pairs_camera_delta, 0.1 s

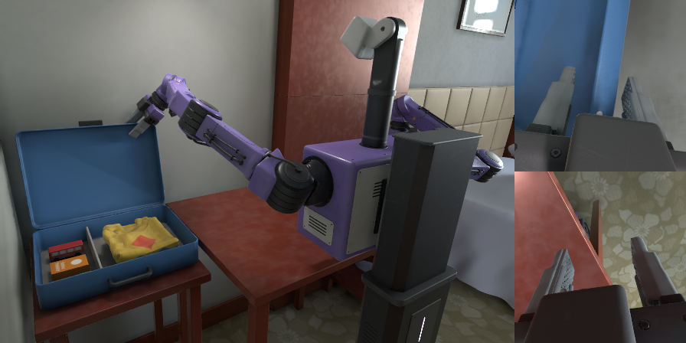R 546 -48 1320, -4 95 32, 93 -8 35, 60. L -436 -149 1149, -74 66 15, -49 -67 56, 50. Base. Camera 587, 4 -95 -32

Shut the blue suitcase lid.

R: position x=+0 y=+0 z=-1 | L: position x=+7 y=+0 z=-15 rotation rx=+1.8 ry=+1.4 rz=-0.8 | base forward=+0 left=+0 turn_left=+0.0
